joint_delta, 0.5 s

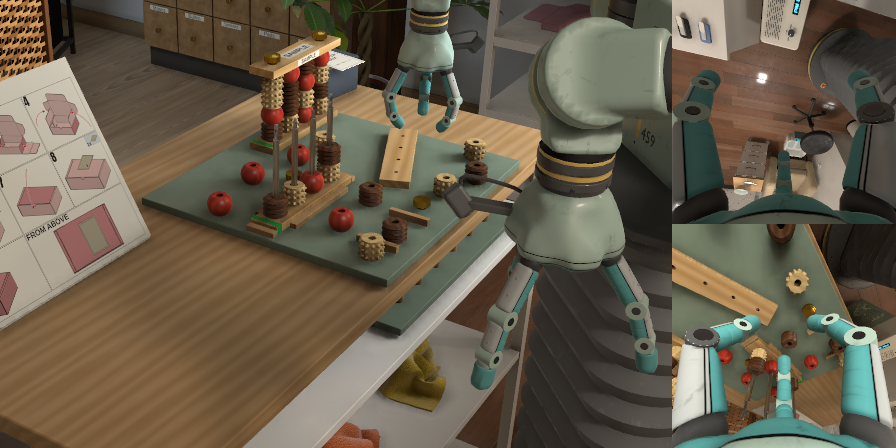R joints 90 102 -90 128 -126 110 100, 261 -487 153, 0 -1 -100, 33 94 -1, 60, tips 0 -38 146, 33 19 147, -33 19 146. L joints -22 127 28 114 -86 92 -81, 389 357 310, 0 0 -100, 0 -100 0, 142, tips 0 82 147, 71 -41 147, -71 -41 147. Torso joints 426. Base. Camera 731 1064 826, -19 -86 -48, -98 19 3

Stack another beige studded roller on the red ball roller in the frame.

R495546302555453296637501t500501500i500500500m500500500 L496499502501497498503500 T502 B500500500
